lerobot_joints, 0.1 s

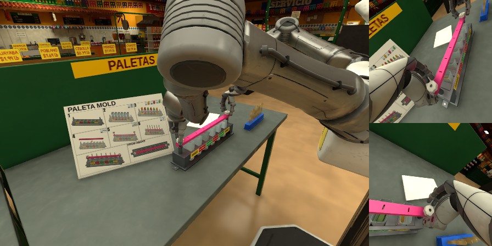R joints 110 47 -107 112 -111 73 -63, 572 -114 938, 0 0 -100, 91 -42 0, 42, tips 14 22 134, 26 80 136, 7 80 135, -11 44 72. L joints 111 82 -133 129 61 -19 43, 570 276 935, -1 1 -100, -76 65 1, 42, tips 14 -22 134, 26 -80 135, 7 -80 135, -11 -43 71. Torso joints 662. Base. Camera 122 742 1328, 60 -67 -44, -75 -67 -1
{"right_j1.pos": 110.3, "right_j2.pos": 46.9, "right_j3.pos": -107.4, "right_j4.pos": 112.0, "right_j5.pos": -110.5, "right_j6.pos": 73.1, "right_j7.pos": -63.1, "right_grip.pos": 41, "right_thumb_x.pos": 13.8, "right_thumb_y.pos": 21.6, "right_thumb_z.pos": 134.4, "right_index_x.pos": 25.8, "right_index_y.pos": 80.0, "right_index_z.pos": 135.5, "right_middle_x.pos": 6.8, "right_middle_y.pos": 79.9, "right_middle_z.pos": 135.0, "right_ring_x.pos": -10.5, "right_ring_y.pos": 43.6, "right_ring_z.pos": 71.5, "left_j1.pos": 111.2, "left_j2.pos": 82.3, "left_j3.pos": -132.8, "left_j4.pos": 128.6, "left_j5.pos": 60.8, "left_j6.pos": -19.0, "left_j7.pos": 43.1, "left_grip.pos": 40, "left_thumb_x.pos": 13.9, "left_thumb_y.pos": -22.0, "left_thumb_z.pos": 134.1, "left_index_x.pos": 25.5, "left_index_y.pos": -79.9, "left_index_z.pos": 135.1, "left_middle_x.pos": 7.3, "left_middle_y.pos": -79.7, "left_middle_z.pos": 135.0, "left_ring_x.pos": -10.8, "left_ring_y.pos": -43.2, "left_ring_z.pos": 71.3, "t1.pos": 661.6, "forward.pos": 0.0, "left.pos": 0.0, "turn_left.pos": 0.0}

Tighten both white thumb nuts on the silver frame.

{"right_j1.pos": 109.5, "right_j2.pos": 53.0, "right_j3.pos": -107.9, "right_j4.pos": 115.8, "right_j5.pos": -116.5, "right_j6.pos": 60.8, "right_j7.pos": -79.1, "right_grip.pos": 41, "right_thumb_x.pos": 13.8, "right_thumb_y.pos": 20.9, "right_thumb_z.pos": 133.6, "right_index_x.pos": 25.7, "right_index_y.pos": 80.8, "right_index_z.pos": 135.5, "right_middle_x.pos": 6.8, "right_middle_y.pos": 80.2, "right_middle_z.pos": 134.9, "right_ring_x.pos": -10.5, "right_ring_y.pos": 43.6, "right_ring_z.pos": 71.6, "left_j1.pos": 101.2, "left_j2.pos": 84.4, "left_j3.pos": -122.3, "left_j4.pos": 132.6, "left_j5.pos": 41.6, "left_j6.pos": -34.5, "left_j7.pos": 74.0, "left_grip.pos": 40, "left_thumb_x.pos": 13.6, "left_thumb_y.pos": -21.3, "left_thumb_z.pos": 134.1, "left_index_x.pos": 25.6, "left_index_y.pos": -80.7, "left_index_z.pos": 135.1, "left_middle_x.pos": 7.3, "left_middle_y.pos": -79.8, "left_middle_z.pos": 135.0, "left_ring_x.pos": -10.8, "left_ring_y.pos": -43.0, "left_ring_z.pos": 70.6, "t1.pos": 662.5, "forward.pos": 0.0, "left.pos": 0.0, "turn_left.pos": 0.0}
